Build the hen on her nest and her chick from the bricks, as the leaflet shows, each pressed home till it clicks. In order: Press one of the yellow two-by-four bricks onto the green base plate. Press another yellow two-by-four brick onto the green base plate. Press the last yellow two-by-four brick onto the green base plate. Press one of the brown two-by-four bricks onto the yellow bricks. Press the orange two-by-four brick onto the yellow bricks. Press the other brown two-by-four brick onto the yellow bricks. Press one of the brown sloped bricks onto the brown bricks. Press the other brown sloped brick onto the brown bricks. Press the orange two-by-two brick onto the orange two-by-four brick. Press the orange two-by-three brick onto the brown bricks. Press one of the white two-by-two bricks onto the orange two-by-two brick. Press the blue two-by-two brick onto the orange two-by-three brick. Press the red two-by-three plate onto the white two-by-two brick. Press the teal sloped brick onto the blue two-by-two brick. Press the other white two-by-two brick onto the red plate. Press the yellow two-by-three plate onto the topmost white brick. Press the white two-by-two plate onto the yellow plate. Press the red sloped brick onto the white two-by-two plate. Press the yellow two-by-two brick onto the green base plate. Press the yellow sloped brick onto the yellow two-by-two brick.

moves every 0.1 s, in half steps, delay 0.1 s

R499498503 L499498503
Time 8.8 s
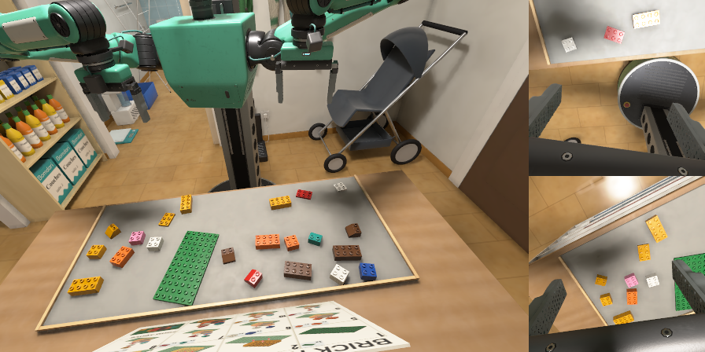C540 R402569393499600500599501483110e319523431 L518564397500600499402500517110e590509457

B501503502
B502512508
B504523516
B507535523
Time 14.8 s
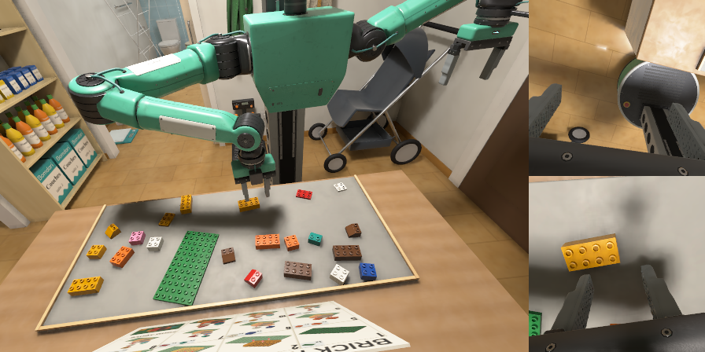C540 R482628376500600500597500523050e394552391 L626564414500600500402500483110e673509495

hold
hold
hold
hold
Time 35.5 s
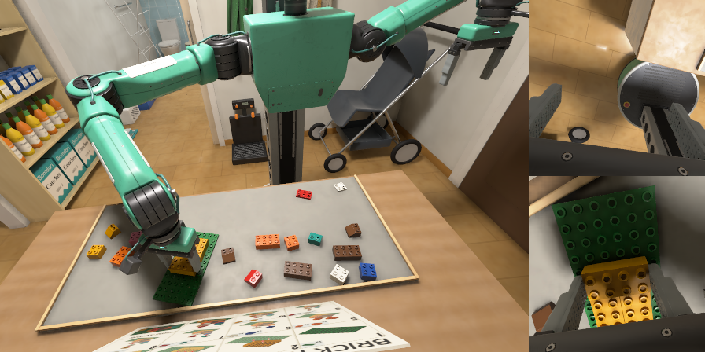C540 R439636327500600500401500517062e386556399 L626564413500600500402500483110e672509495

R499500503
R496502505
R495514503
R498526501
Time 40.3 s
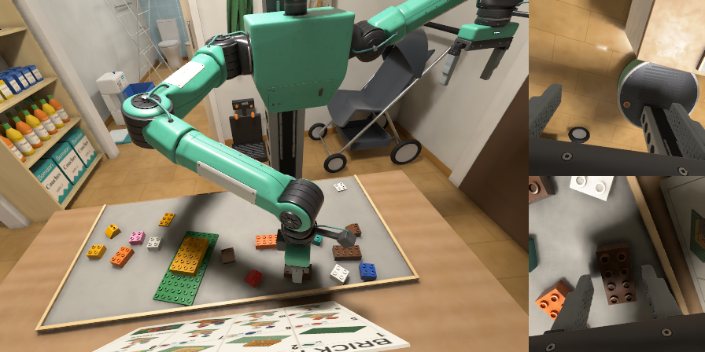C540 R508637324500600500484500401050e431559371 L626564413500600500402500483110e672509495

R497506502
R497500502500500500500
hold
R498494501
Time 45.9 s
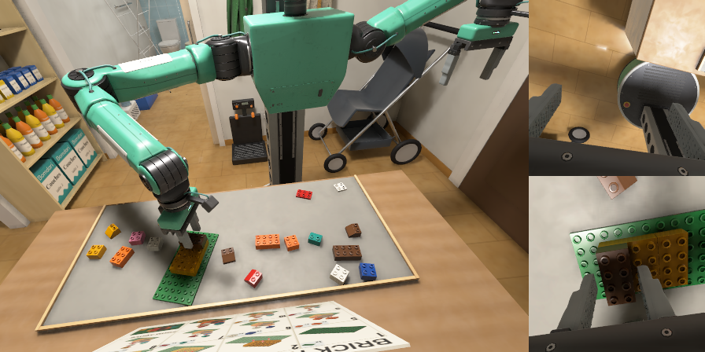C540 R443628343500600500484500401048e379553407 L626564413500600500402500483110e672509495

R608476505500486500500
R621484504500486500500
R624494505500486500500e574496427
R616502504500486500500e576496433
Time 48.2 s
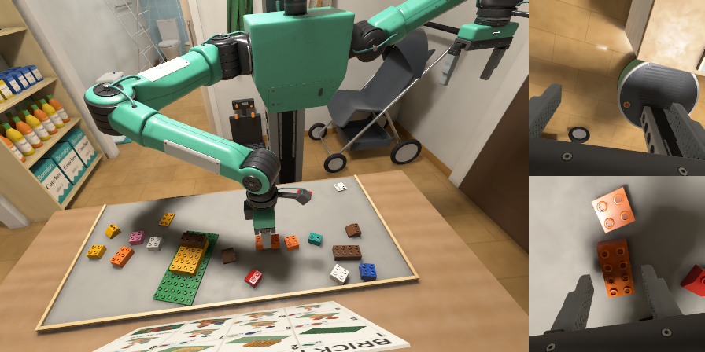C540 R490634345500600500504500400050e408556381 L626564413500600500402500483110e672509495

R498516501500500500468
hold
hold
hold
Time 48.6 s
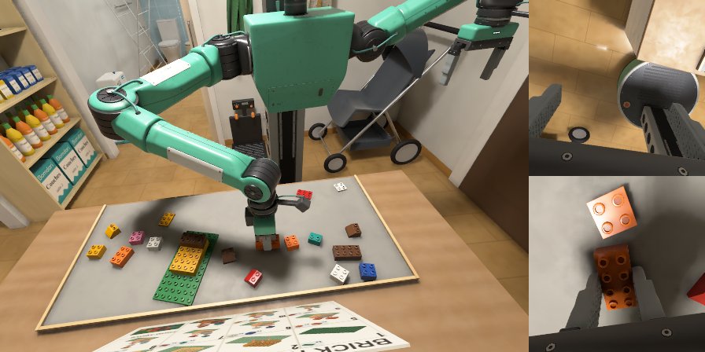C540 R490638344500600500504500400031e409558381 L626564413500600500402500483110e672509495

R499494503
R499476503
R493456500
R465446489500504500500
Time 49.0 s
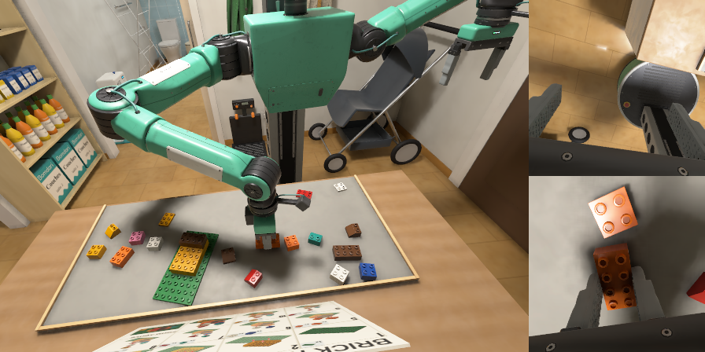C540 R490637345500600500504500400030e408557381 L626564413500600500402500483110e672509495

R433446481500508500500e458472527
R406450472500510500500e445474540
R391456467500512500500e442482544
R383464465500514500500e443490548
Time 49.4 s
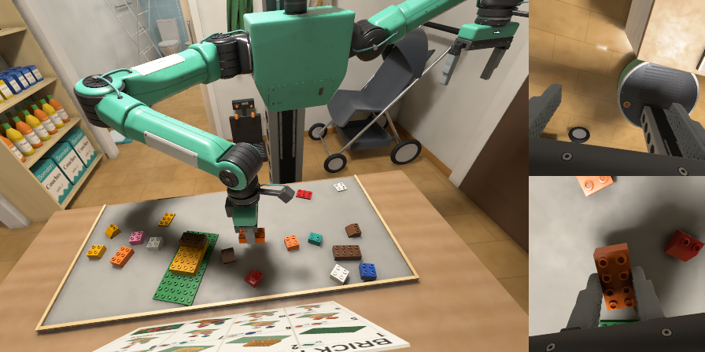C540 R478625340500600500499500400030e400551387 L626564413500600500402500483110e673509495

R381470462500514500500e449488546
R385486464500512500500
R396494466500512500500
R415514474499510503500
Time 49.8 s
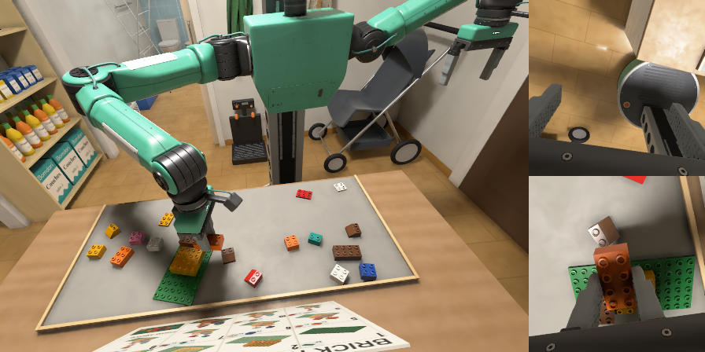C540 R454620332501600500490500401030e388550397 L626564413500600499402500483110e672510495

R436530481499508503500
R463536490
R485534495
R497520499
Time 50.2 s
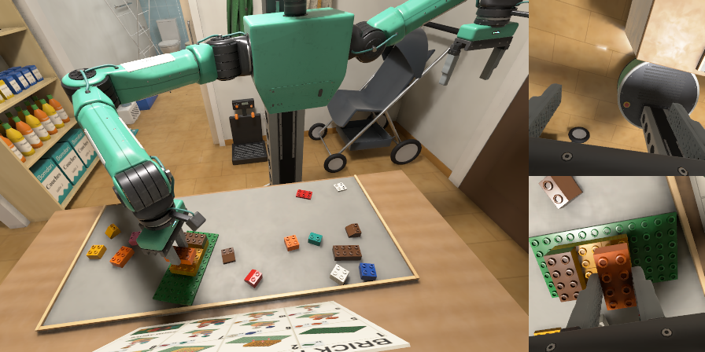C540 R440624328500600501484500401030e385552401 L626564413500600500402500483110e672509495

hold
hold
hold
hold
hold
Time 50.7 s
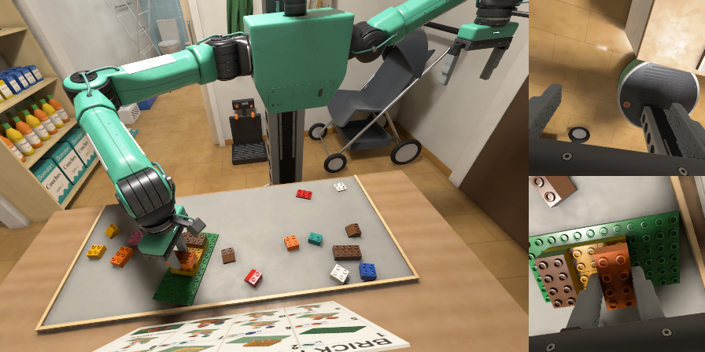C540 R439628328499600500484500401030e385553400 L626564413500600500402500483110e672509495

R502498503
hold
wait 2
R500508500
R500516500499502498500
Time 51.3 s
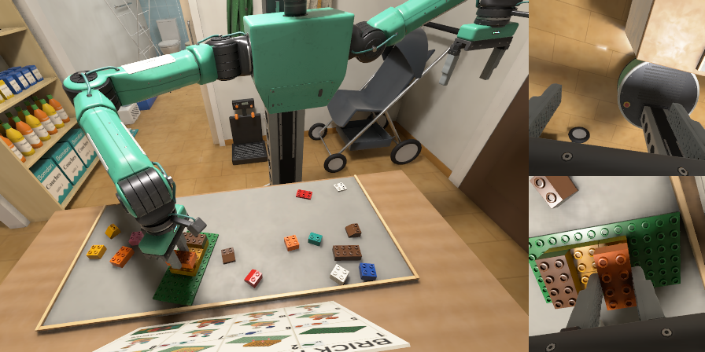C540 R439628328499600500484500401030e385553400 L626564413500600500402500483110e672509495

R500518500
R498510501
R495504503
R493502504
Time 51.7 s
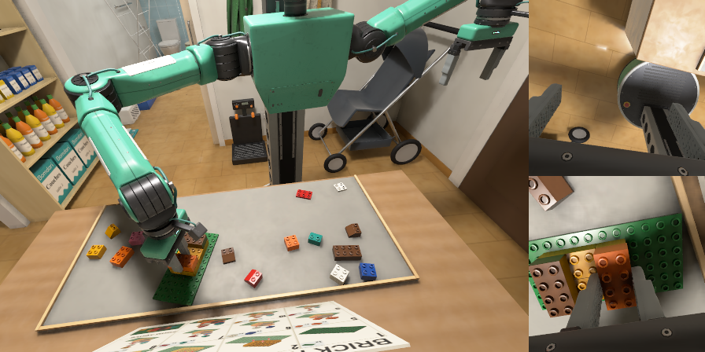C540 R439631327500600500483500401030e385554400 L626564413500600500402500483110e672509495

R498502504
R505502504
R502502503
R496502505
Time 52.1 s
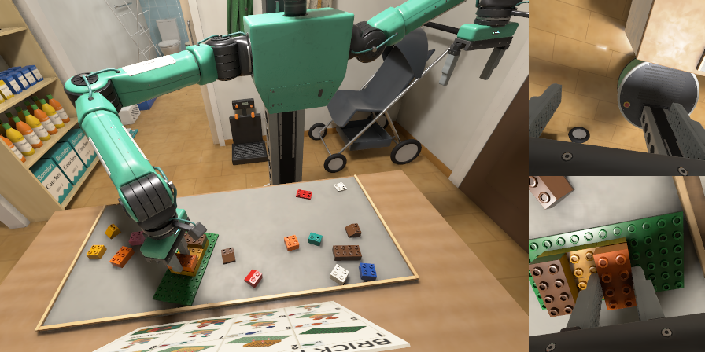C540 R439631328500600500483500401030e385554400 L626564413500600500402500483110e672509495

R497514502
R498526501
R500528500
hold
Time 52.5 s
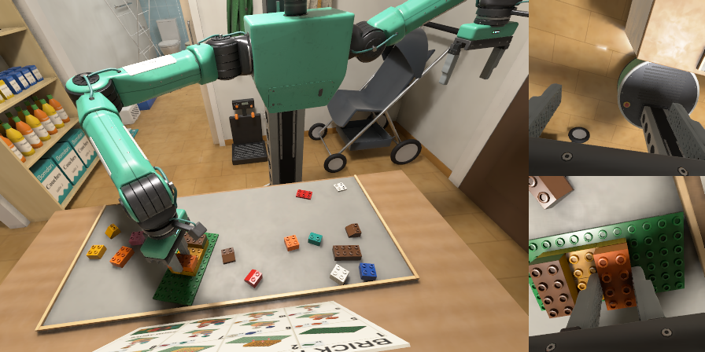C540 R439632328500600499483499401030e385555400 L626564414500600499402500483110e672509495

hold
hold
R499512503e504498495
R499502503500500500512
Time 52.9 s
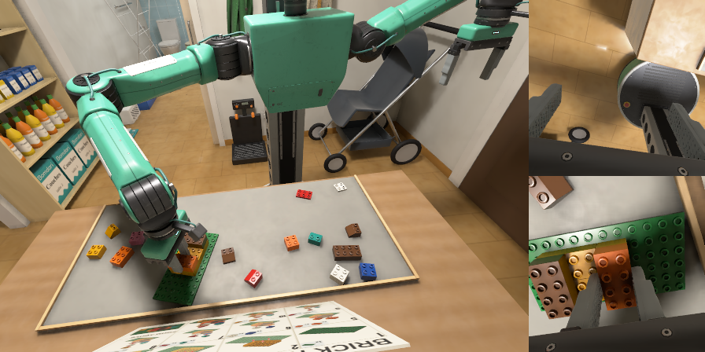C540 R439632328500600500483500401030e386555400 L626564414500600499402500483110e672509495

R499500503
hold
hold
R499490503
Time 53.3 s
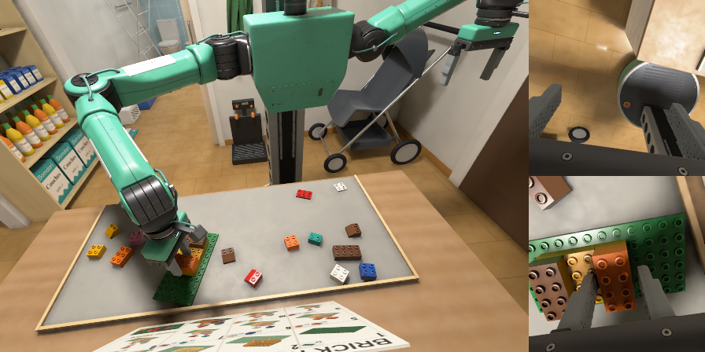C540 R439633328500600500483500401042e385554400 L626564413500600500402500483110e672509495

R501476502
R508460502500504500540
R541456505500516500500
R575464507500530500500
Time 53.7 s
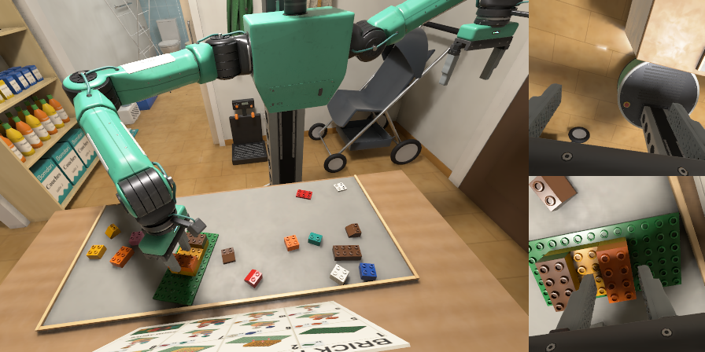C540 R440627328500600500480500402055e385553400 L626564413500600500402500483110e672509495

R604474508500542500500
R618484511502548499500e559488444 Le498498497
R625490511502550499500
R625494511500550500500
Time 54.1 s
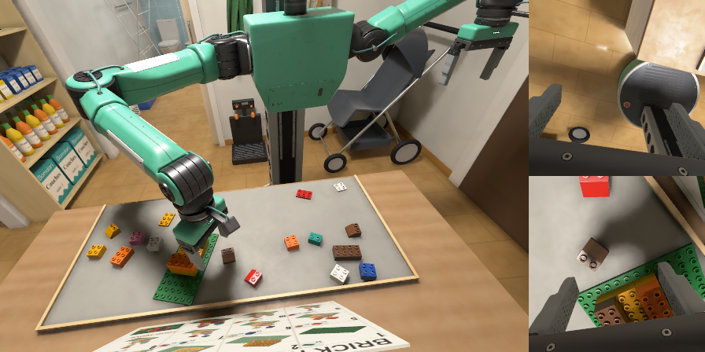C540 R459623329500600500455500411082e393551392 L626564413500600500402500483110e672509495

R623498512500552500500
R622500510502552499500
R624502509502552499500
R625504511500550500500e593502453
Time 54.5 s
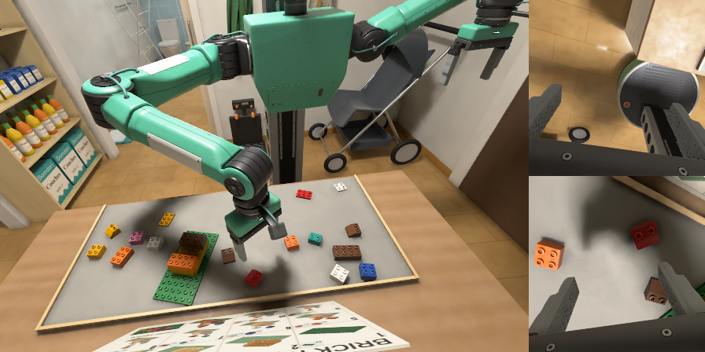C540 R489622331500600501422500437082e409551381 L626564413500600500402500483110e672509495

R623506512499550498500e599500459 Le500498496
R622508510499550498500
R618512511500550500500
R611510510500546500500
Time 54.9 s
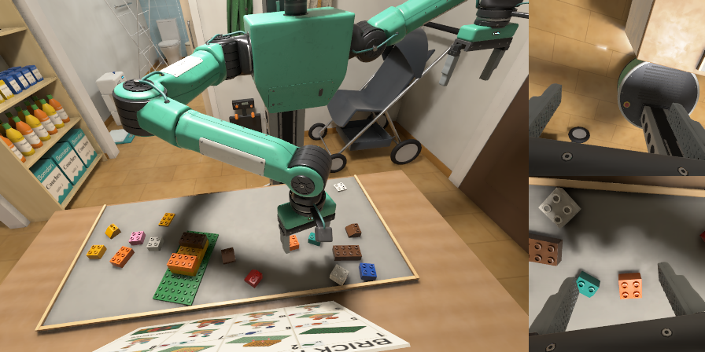C540 R516624333500600500405500469082e430551371 L626565413500600500402500483110e673509495

R595514508499540498500
R580514506499534498500
R559516508499526498500
R541516505500518500500
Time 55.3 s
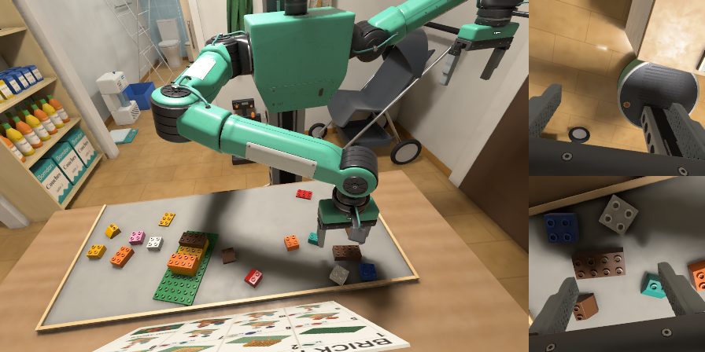C540 R535628334500600500400500497082e449554368 L626564413500600500402500483110e672509495

R518510503
R506502501
R498498501499500498500
hold
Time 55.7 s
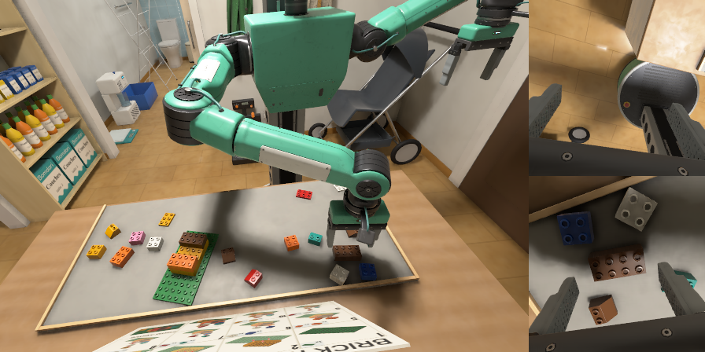C540 R540630334499600500400499503082e455556367 L626564413500600500402500483110e672509495

R497500502
R497510502
R496522500
R494534499500498500500
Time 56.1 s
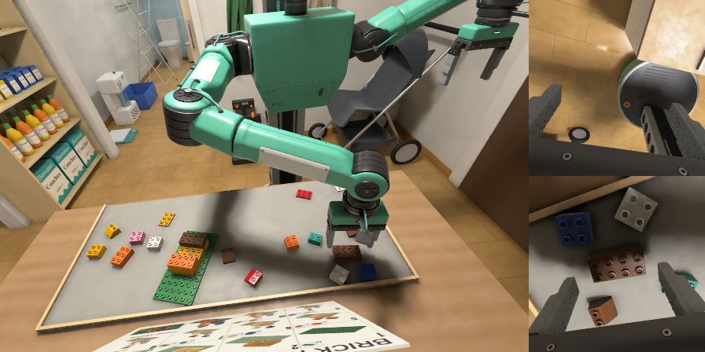C540 R539631334500600500400500503082e455556367 L626564414500600500402500483110e672509495

R497538499
R498528501
R498514501500500500468
R497506502
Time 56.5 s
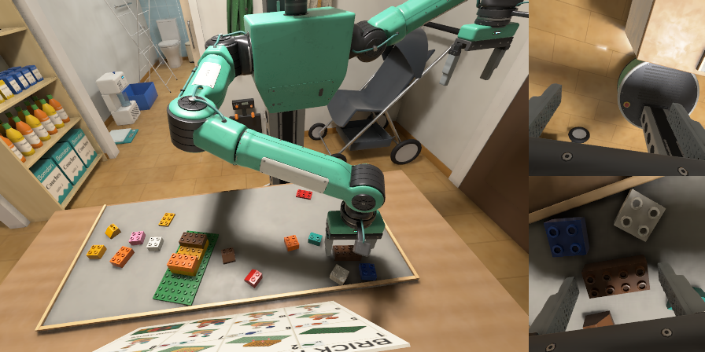C540 R539638334500600500400500502082e455560367 L626564413500600500402500483110e672509495

hold
hold
R498494501
R497476502
R489458502
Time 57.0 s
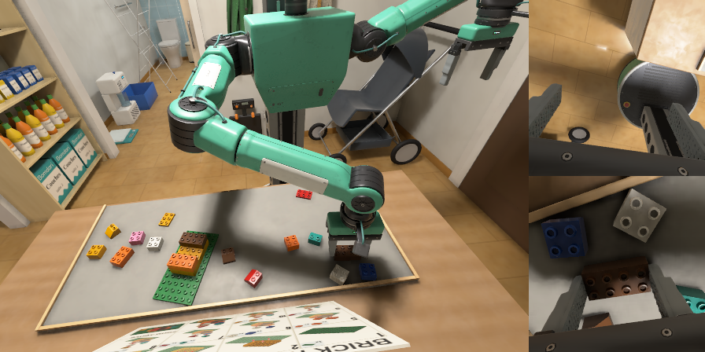C540 R539638334499600500400499502062e456560367 L626564413500600500402500483110e672509495

R459452502499502498500
R422458504500504500500
R392464502500506500500e404472513
R379470503e393476522
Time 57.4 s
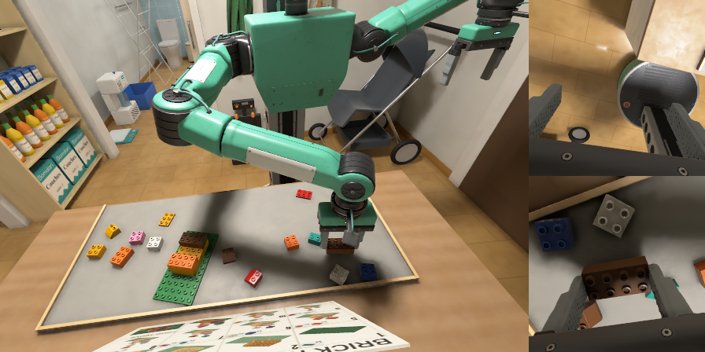C540 R531630334500600500400500503062e446555368 L627565413500600500402500483110e672509495

R373474502502504499500e395478529
R372476503500506500500e395482536
R372478503501506502500
R372478503501506502500
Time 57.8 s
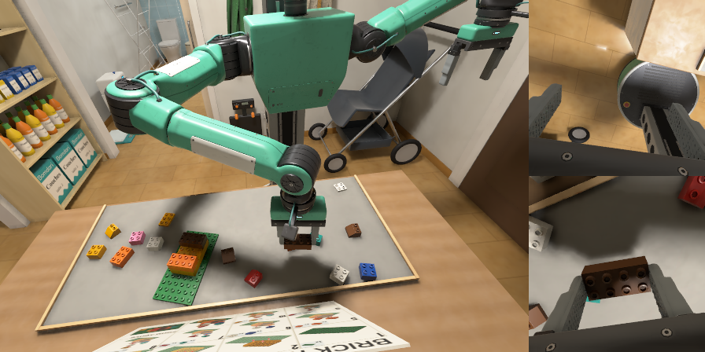C540 R505624335500600500400500507062e423550374 L626565413500600500402500483110e672509495

R370482504
R370484504500504500500
R372488503500506500500
R375490504500506500500e424496563
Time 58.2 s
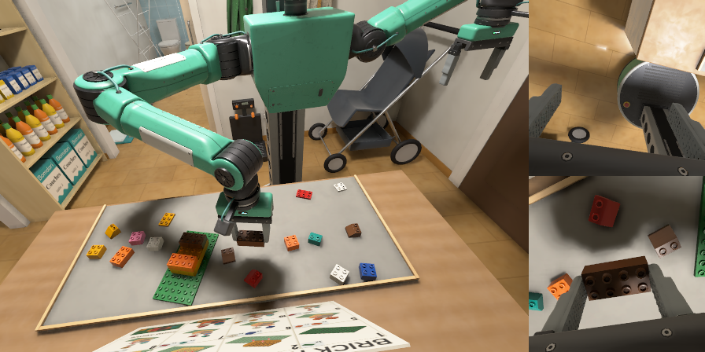C540 R478621335500600500401500511062e402549386 L626564413500600500402500483110e672509495

R380494505500506500500e434494561
R388498502
R404506502501504502500
R423512501
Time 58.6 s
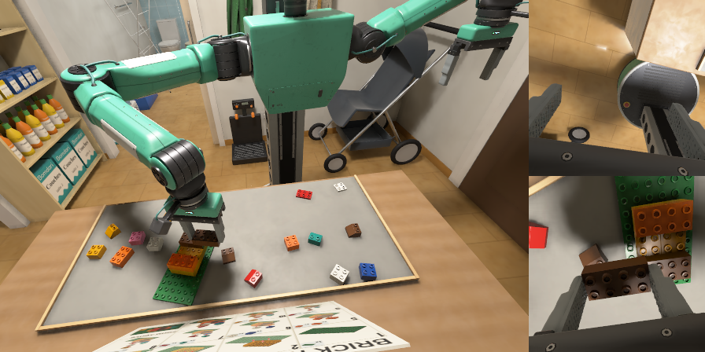C540 R453620336501600500401501515062e386549399 L626564414500600500402500483110e672510495

R448522504
R471524502498502501500
R488516500
hold
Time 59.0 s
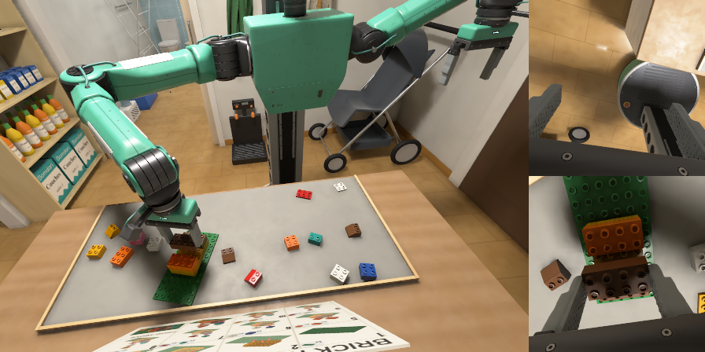C540 R441623336500600500401500516062e381551405 L626564413500600500402500483110e672510495

hold
hold
R505508504
R508520502
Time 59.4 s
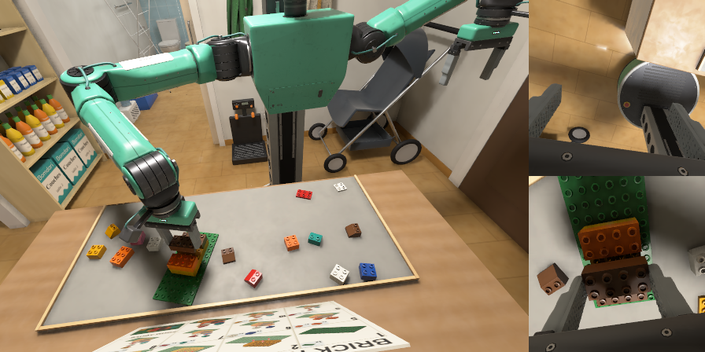C540 R440625336500600500401500517062e381551405 L626564413500600500402500483110e672510495

R506526501
R499524503
R498526504
R495530503
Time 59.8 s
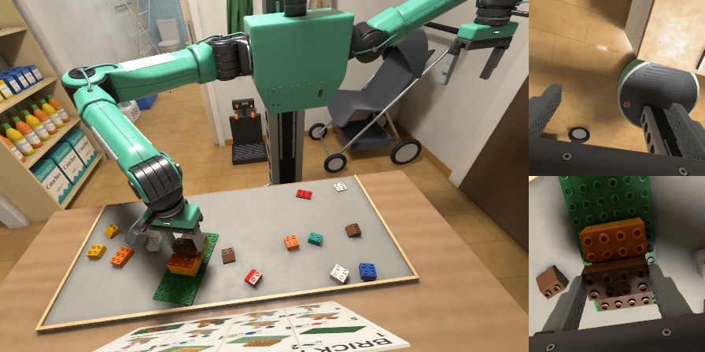C540 R441627336500600500401500517062e382552404 L626564414500600499402500483110e672510495

R494530499
R493530497
R495526503
R494522509
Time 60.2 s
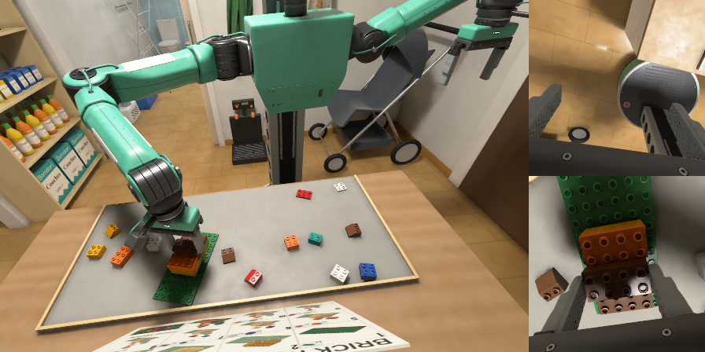C540 R441628335500600501401500517063e383553403 L626565414500600499402500483110e672509495

R494522506
R492524503
R494534502
R496546505
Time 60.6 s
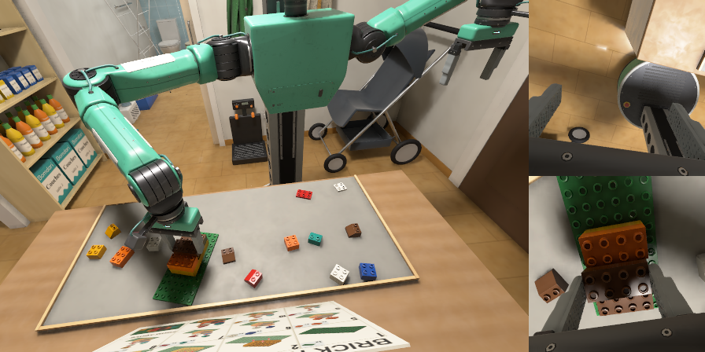C540 R441629335500600500401500517063e382553403 L626564414500600499402500483110e672510495

R494546506
hold
hold
hold
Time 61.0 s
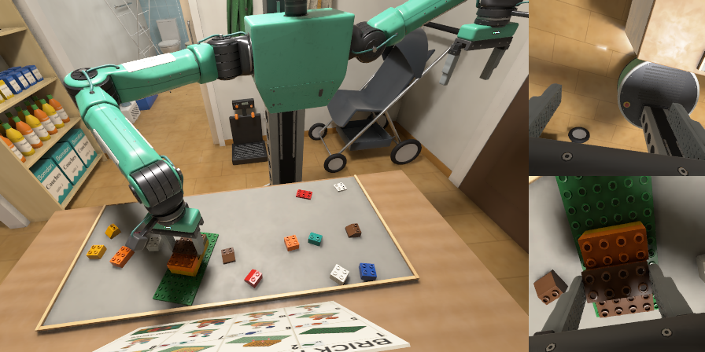C540 R441629335499600500401499517063e383553403 L627565414500600499402500483110e672509495

R495522508
R495502508
R495498508
hold
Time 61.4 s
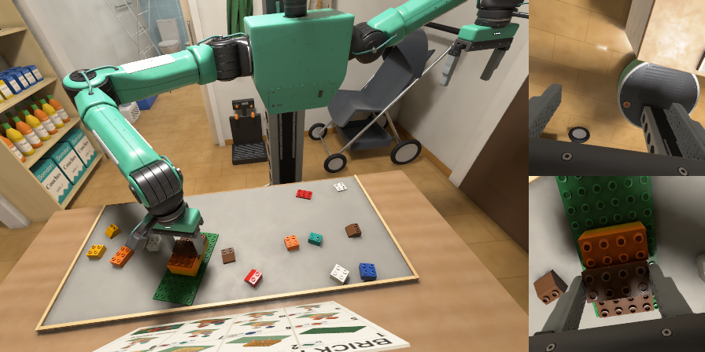C540 R441629335499600500401499517062e382553403 L626565413500600500402500483110e672509495

hold
hold
R498496501493502500500
R498492501485502502500
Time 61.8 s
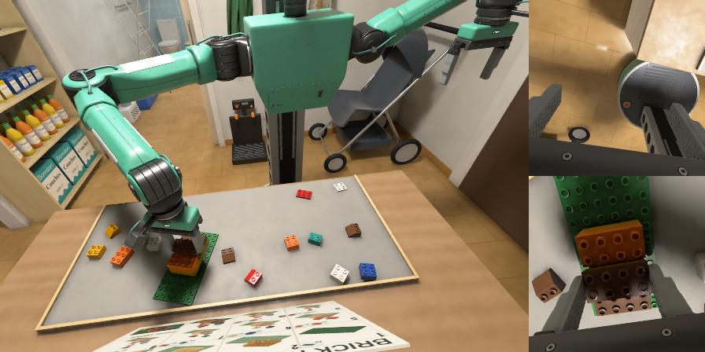C540 R441629336500600499401500517062e382553404 L626564414500600499402500483110e672510495

R500492500479500504500
R501492502479500504500
R498496501481500503500
R500496500483500503500
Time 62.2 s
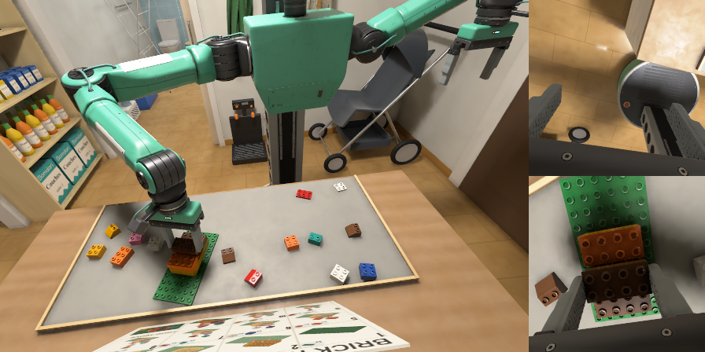C540 R441628336498599487402500517062e379553408 L626564414500600500402500483110e672510495

R500498500489500502500
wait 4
R501500502
hold
R500500500
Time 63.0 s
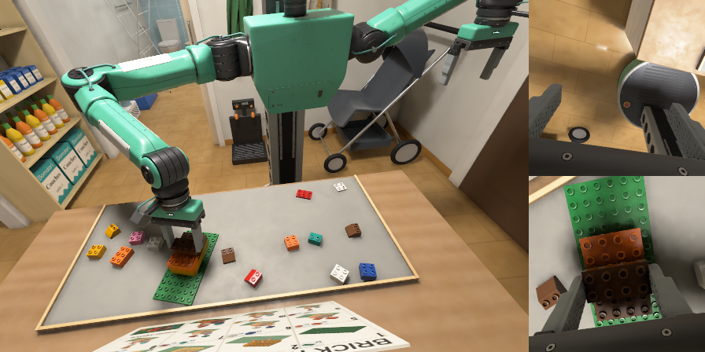C540 R441628335496598479401500517062e378553410 L626564413500600500402500483110e672510495

R498502501497500499500
R499504503494500502500
R499506503491500501500e501496502
R501506502491500501500
